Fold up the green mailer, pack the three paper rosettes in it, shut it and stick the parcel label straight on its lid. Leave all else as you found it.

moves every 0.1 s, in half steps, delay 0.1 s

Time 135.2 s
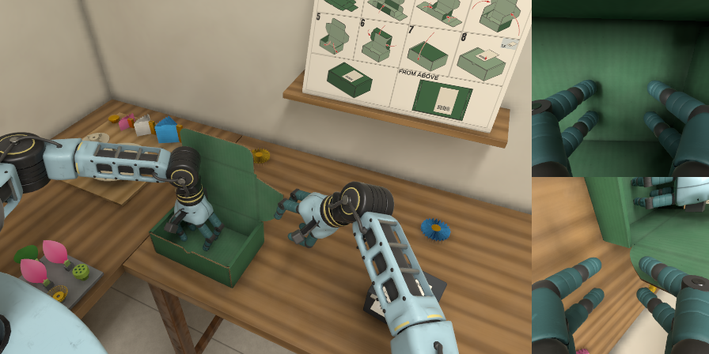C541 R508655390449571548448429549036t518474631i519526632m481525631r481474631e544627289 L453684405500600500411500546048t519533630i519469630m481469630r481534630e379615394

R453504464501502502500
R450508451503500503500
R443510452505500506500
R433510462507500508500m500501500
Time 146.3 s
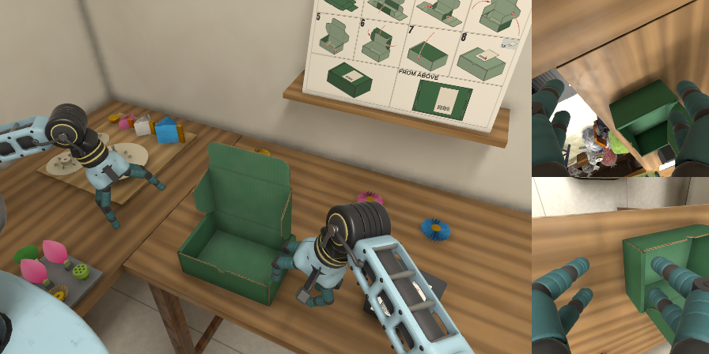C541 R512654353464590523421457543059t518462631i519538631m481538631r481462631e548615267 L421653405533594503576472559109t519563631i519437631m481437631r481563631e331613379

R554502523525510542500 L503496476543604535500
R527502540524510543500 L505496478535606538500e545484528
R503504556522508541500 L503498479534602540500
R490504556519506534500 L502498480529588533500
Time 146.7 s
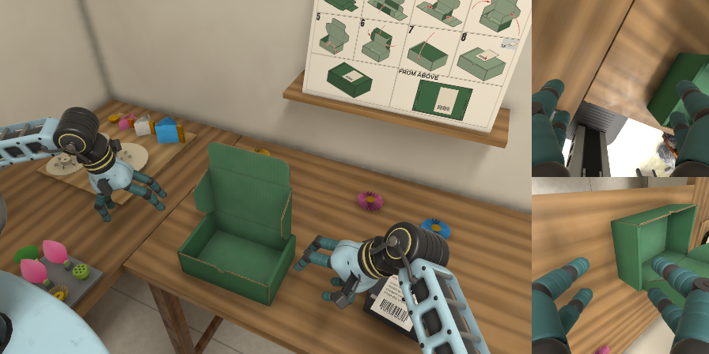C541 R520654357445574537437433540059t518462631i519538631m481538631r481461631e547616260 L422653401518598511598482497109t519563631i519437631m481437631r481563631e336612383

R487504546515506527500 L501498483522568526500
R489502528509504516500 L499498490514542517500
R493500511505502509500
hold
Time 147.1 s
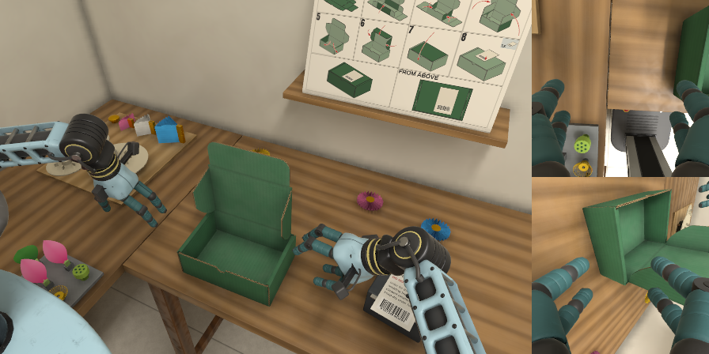C541 R519655365435562544449422536059t518462631i519538631m481538631r481461631e547619264 L422653399509598519591499460109t519563631i519437631m481437631r481563631e341610386

L499500498
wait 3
R497498500
R494498500 L497500500
hold
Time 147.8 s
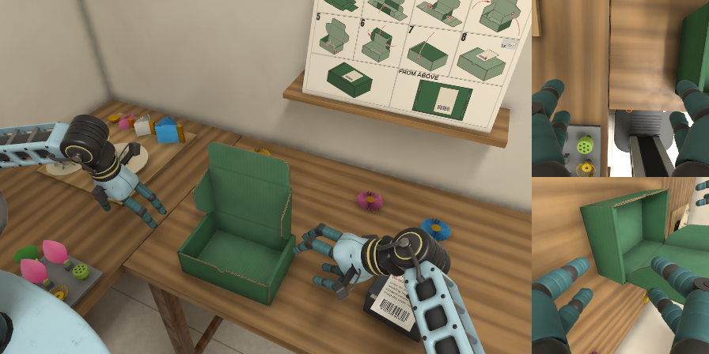C541 R518655365435561545450421535059t518462631i519538631m481538631r481461631e547619264 L422653399509598519591500458109t519563631i519437631m481437631r481563631e342610386

hold
hold
hold
B504500498
B514500494
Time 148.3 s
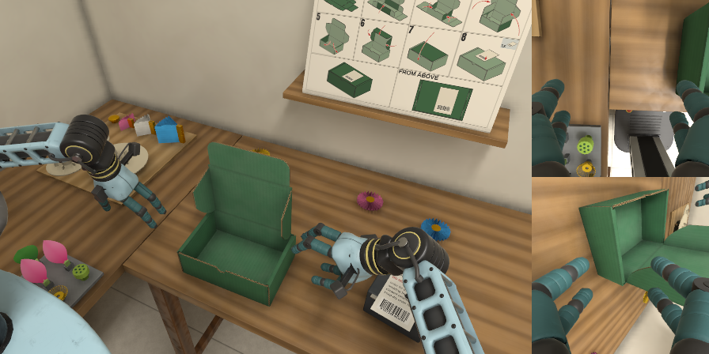C541 R518655365435561545450421535059t518462631i519538631m481538631r481461631e547619264 L422653399509598519591500459109t519563631i519437631m481437631r481563631e341610386

L498500501 B528501488
B539501483
B543501481
B538501483
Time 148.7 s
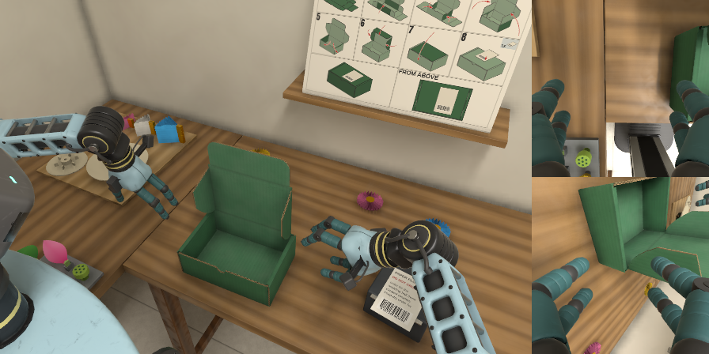C541 R525654371437561547451421537059t518462631i519538631m481538631r481461631e551619270 L430652408509598519590500456109t519563631i519437631m481437631r481563631e349610398

B527501488
B513500494
hold
hold
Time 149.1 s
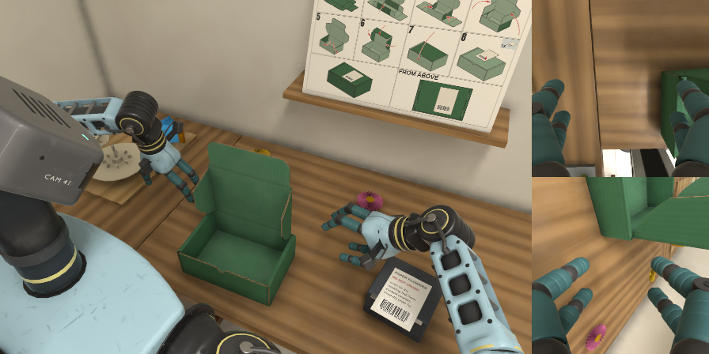C541 R534655379438561549452421539059t518462631i519538631m481538631r481461631e555619275 L440653420510598518588500452109t519563631i519437631m481437631r481563631e358610411

hold
hold
hold
hold
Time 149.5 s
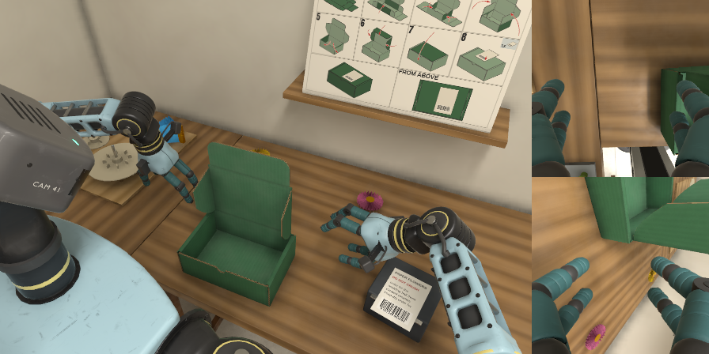C541 R533655378438561549452421538059t518462631i519538631m481538631r481461631e555619276 L440653419510598519588500452109t519563631i519437631m481437631r481563631e358610411

hold
L498506520502500499500
L503516547505502496500
L521526580512504492500
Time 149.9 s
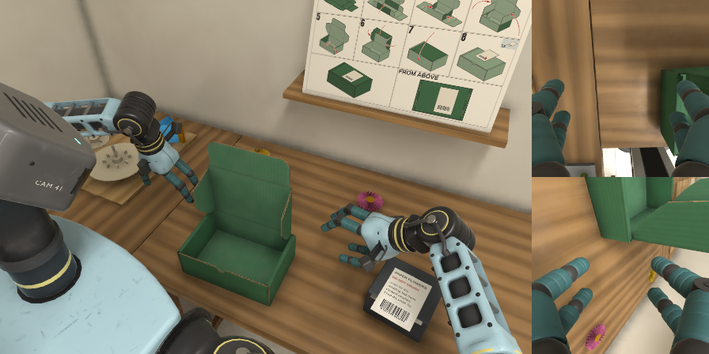C541 R533655378438561549452421538059t518462631i519538631m481538631r481461631e555619276 L440653419510598519588500452109t519563631i519437631m481437631r481563631e358610411

L540530600518504487500
L561530608525506484500
L576528611531508481500
L584526610533508480500
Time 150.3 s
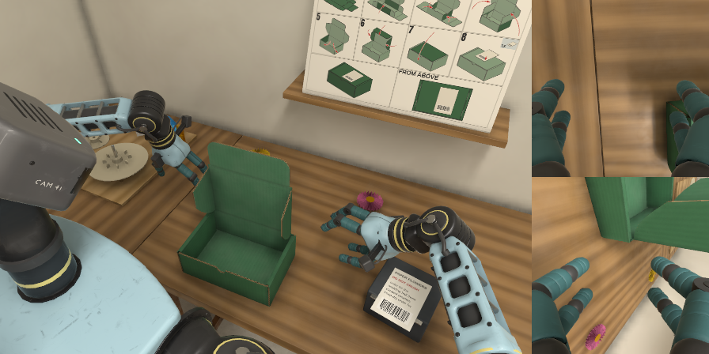C541 R533655378438561549452421539059t518462631i519538631m481538631r481461631e555619276 L446658435516595526587499450109t519563631i519437631m481437631r481563631e361613412

L588524609534508479500
L589524608534508479500e560520515
L591524609534510479500e567520514
L591526609534510479500e566524509
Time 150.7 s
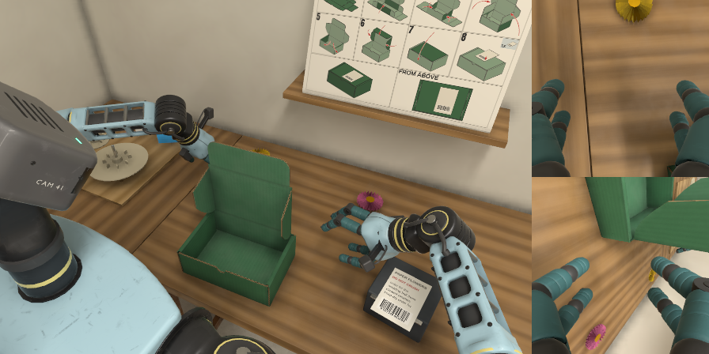C541 R533655378438562549452421539059t518462631i519538631m481538631r481461631e555619276 L460662454527587541584499447109t519563631i519437631m481437631r481563631e370616415

L588524606534508479500e572526507
L574520589531508481500
L559514568524506485500
L535506541515504490500
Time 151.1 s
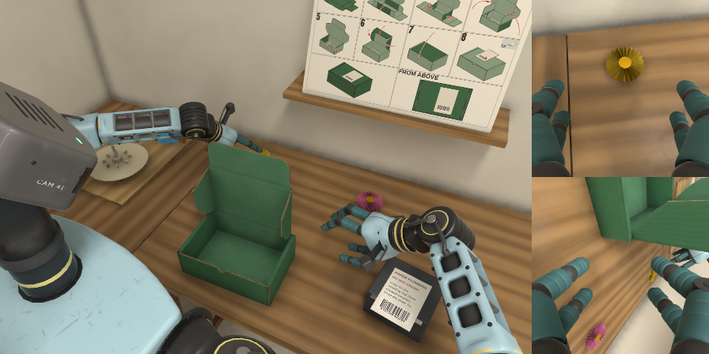C541 R533655378438562549452421539059t518462631i519538631m481538631r481461631e555619275 L476666472538575554582500442109t519563631i519437631m481437631r481563631e382620417

L517502520
hold
hold
hold
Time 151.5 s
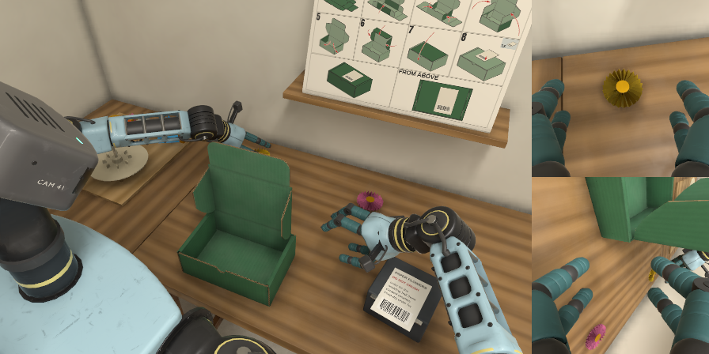C541 R533655378438561549452421538059t518462631i519538631m481538631r481461631e555619275 L480667477542570558581500441109t519563631i519437631m481437631r481563631e386621417

L499498498502500499500
hold
L501504502t500488500i500512500m500512500r500488500
L508512509
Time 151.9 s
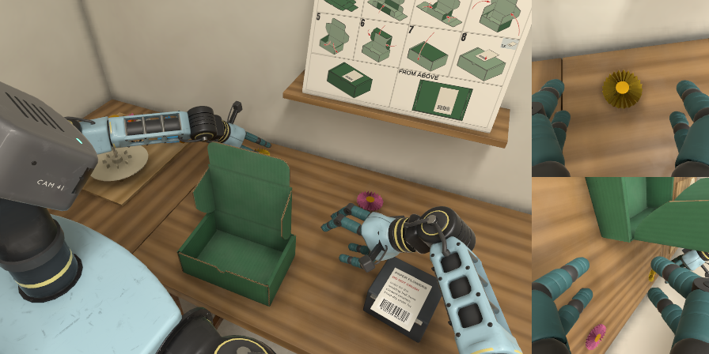C541 R533655378438561549452421538059t518462631i519538631m481538631r481461631e555619275 L480667477542569558581500441109t519562631i519437631m481437631r481563631e386622417

L517526520t500488500i500511500m500511500r500488500
L525538529t500488500i500510500m500510500r500489500
L531548536t500488500i500511500m500511500r500488500
L532552541t500490500i500511500m500511500r500489500
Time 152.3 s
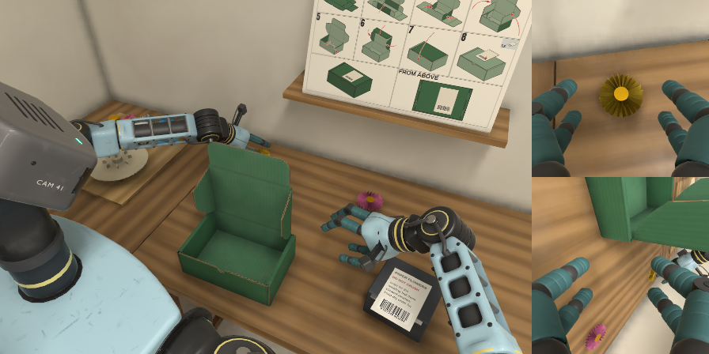C541 R533655378438561549452421539059t518462631i519538631m481538631r481461631e555619275 L484672481542570558581500441078t519546631i519451632m481451632r481548631e390623416

L530548538t500495500i500509500m500509500r500496500
L522540531t500498500i500504500m500504500r500496500
L514528522t500499500i500501500m500501500r500498500
Lt500495499i500505499m500505499r500492499
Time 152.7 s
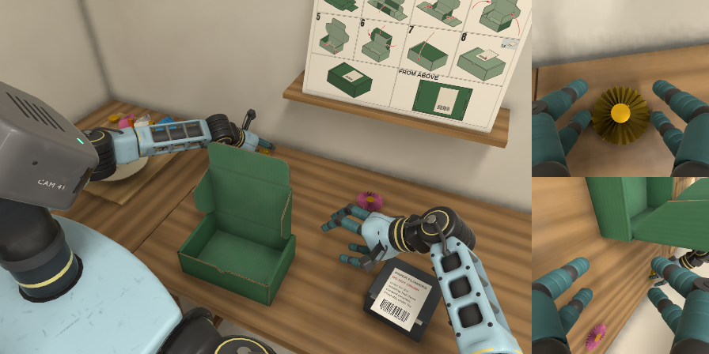C541 R533655378438561549452421539059t518462631i519538631m481538631r481461631e555619275 L489680488542570558581500441062t519539631i519460632m481460632r481541631e401627414

Lt500491499i500511499m500511499r500487499
Lt500491499i500512499m500513499r500486499
Lt500504501i500498500m500501500r500500501
Lt500507501m500501500r500501500
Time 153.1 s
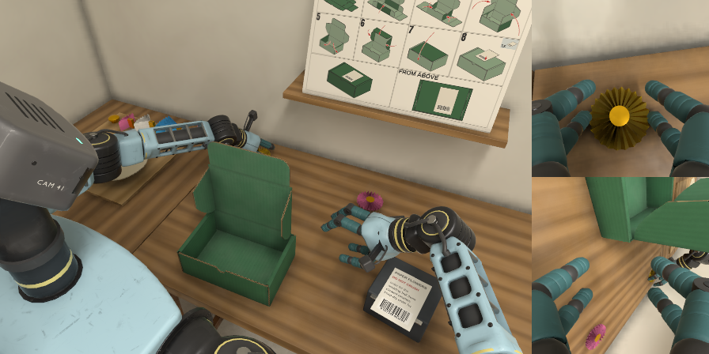C541 R533655378438561549452421538059t518462631i519538631m481538631r481461631e555619275 L489681489542569558581500441045t519531630i519470631m481461631r481537631e404628413

hold
Lm500502500
hold
hold
L489482484
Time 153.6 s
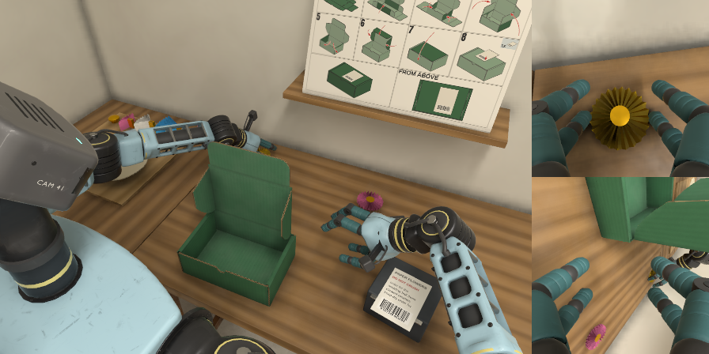C541 R533655378438561549452421538059t518462631i519538631m481538631r481461631e555619275 L489681489542569558581500441059t519538631i519462631m481461631r481539631e404628413

L474462467m500503500
L456436443
L441420424498500501500r500499500
L426424408488498505500
